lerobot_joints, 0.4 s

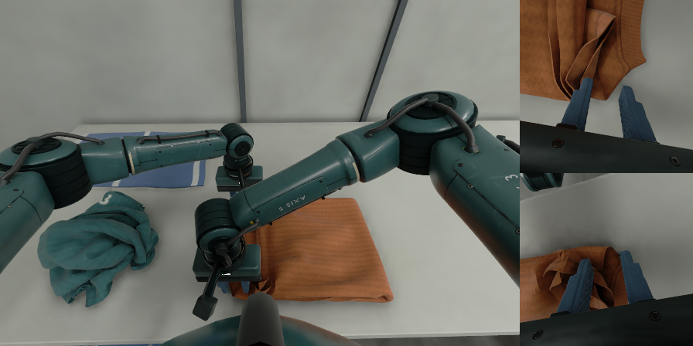R joints 92 0 -113 105 -93 70 -74, 302 51 854, -1 -5 -100, 1 100 -5, 31. L joints 80 16 -96 74 83 -77 58, 518 46 855, 1 -3 -100, 2 100 -3, 31. Torso joints 400. Base. Head 0 42. Camera 113 1 1335, 74 0 -67, 0 -100 0
{"right_j1.pos": 92.2, "right_j2.pos": -0.1, "right_j3.pos": -113.1, "right_j4.pos": 105.4, "right_j5.pos": -92.8, "right_j6.pos": 69.8, "right_j7.pos": -74.3, "right_grip.pos": 28, "left_j1.pos": 80.1, "left_j2.pos": 16.1, "left_j3.pos": -95.8, "left_j4.pos": 74.3, "left_j5.pos": 83.3, "left_j6.pos": -77.3, "left_j7.pos": 58.2, "left_grip.pos": 28, "t1.pos": 400.5, "forward.pos": 0.0, "left.pos": 0.0, "turn_left.pos": 0.0, "pan.pos": 0.1, "tilt.pos": 42.1}

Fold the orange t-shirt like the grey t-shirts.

{"right_j1.pos": 90.7, "right_j2.pos": -3.1, "right_j3.pos": -111.9, "right_j4.pos": 101.7, "right_j5.pos": -93.4, "right_j6.pos": 68.4, "right_j7.pos": -74.5, "right_grip.pos": 28, "left_j1.pos": 81.2, "left_j2.pos": 19.0, "left_j3.pos": -97.7, "left_j4.pos": 76.2, "left_j5.pos": 83.0, "left_j6.pos": -78.1, "left_j7.pos": 57.5, "left_grip.pos": 28, "t1.pos": 401.1, "forward.pos": 0.0, "left.pos": -0.1, "turn_left.pos": 0.0, "pan.pos": 0.1, "tilt.pos": 42.1}
